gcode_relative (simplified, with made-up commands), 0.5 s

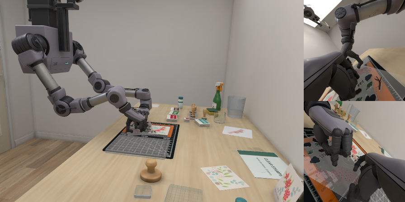R 585 -181 15, 0 -1 -100, 96 28 0, 21, tips 15 22 109, 23 71 110, 5 44 66, -12 42 59, -28 40 53. L 571 -109 23, 1 -62 -78, 0 78 -62, 0, tips 21 -44 81, 20 -47 124, 5 -44 75, -11 -40 66, -27 -38 60. Base. Camera 794 -1192 400, -13 97 -20, 99 14 3

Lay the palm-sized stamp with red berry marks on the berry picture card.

T1 G91 G1 X-0.6 Y-0.3 Z5.4 A0.0 B0.0 C0.0 S5.0
T1 M100 (thumb) 1.4 3.6 -1.7
T1 M100 (index) -0.5 -2.9 -2.0
T1 M100 (middle) 0.0 0.8 -1.8
T1 M100 (ring) -0.1 0.0 -2.1
T1 M100 (little) -0.3 0.0 -1.9
T2 M100 (index) 0.0 -1.2 0.1
